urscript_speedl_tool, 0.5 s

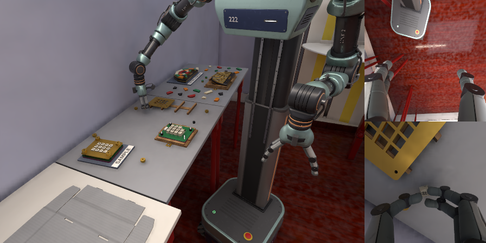R -260 590 1132, 0 100 0, 36 0 -93, 6, tips 0 -14 130, 12 12 132, -12 6 130. L 317 505 525, 0 100 0, 85 0 -52, 126, tips 0 75 145, 12 -74 147, -12 -74 147. Base. Camera 621, -3 53 85, 100 6 0

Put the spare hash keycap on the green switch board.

speedl(in_tool([0.051, 0.123, -0.064, 0.01, -0.01, 1.02]), a=5) # right
rq_move(255) # right
set_thumb([0.000, 0.000, 0.000]) # right
set_index([0.000, 0.000, 0.000]) # right
set_middle([0.000, 0.000, 0.000]) # right
speedl(in_tool([0.000, 0.000, 0.000, 0.00, 0.00, 0.00]), a=5) # left
rq_move(0) # left
set_thumb([0.000, 0.000, 0.000]) # left
set_index([0.000, 0.000, 0.000]) # left
set_middle([0.000, 0.000, 0.000]) # left
set_base([0.000, 0.000, 0.000])
